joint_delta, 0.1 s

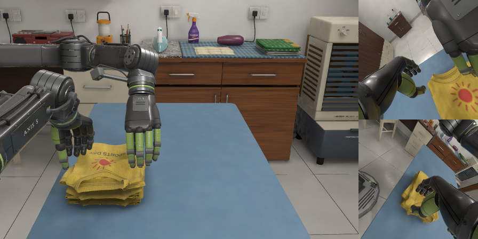R joints 79 39 -74 114 96 -65 -17, 385 -25 123, -1 2 -100, 2 100 2, 41, tips 15 19 124, 21 75 125, 4 75 125, -12 76 122, -27 77 109. L joints 87 16 -80 68 106 -68 -40, 539 -34 130, 0 0 -100, -4 100 0, 42, tips 15 -19 124, 21 -75 125, 4 -75 125, -12 -76 122, -28 -77 109. Torso joints 328. Base. Camera 596 -773 517, 5 93 -37, 100 -5 2

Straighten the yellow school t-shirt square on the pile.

R517502511515513488520500t500500500i500500500m500500500r500500500l500500500 L528492491467531485482501t500500500i500500500m500500500r500500500l500500500 T498 B500500500
